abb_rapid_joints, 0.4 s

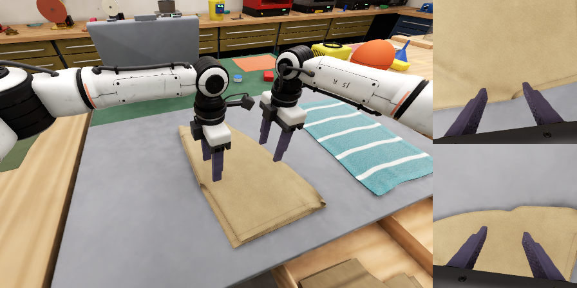R joints 91 18 -91 63 -89 90 108, 578 -117 919, 0 0 -100, -89 -45 0, 70. L joints 93 18 -93 84 93 -88 3, 491 55 918, 0 0 -100, -89 -45 0, 70. Torso joints 347. Base. Head 6 43. Camera 153 8 1322, 73 7 -68, 10 -100 0
T_ROB_R: MoveAbsJ [91.3,17.8,-91.1,63.0,-88.7,89.6,108.4], vmax, fine, tool0;
T_ROB_R: g_MoveTo 69.7;
T_ROB_L: MoveAbsJ [93.0,18.4,-93.3,84.2,93.2,-88.0,2.6], vmax, fine, tool0;
T_ROB_L: g_MoveTo 70.1;
Set_torso [347.5];
Set_base [0.0,0.0,0.0];
Set_head [5.6,43.0];

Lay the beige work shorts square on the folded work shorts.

T_ROB_R: MoveAbsJ [87.4,17.2,-92.6,62.1,-90.6,85.8,107.4], vmax, fine, tool0;
T_ROB_L: MoveAbsJ [90.1,17.8,-97.0,84.2,90.6,-83.0,4.0], vmax, fine, tool0;
Set_torso [346.4];
Set_base [0.0,-0.1,0.0];
Set_head [5.7,43.0];
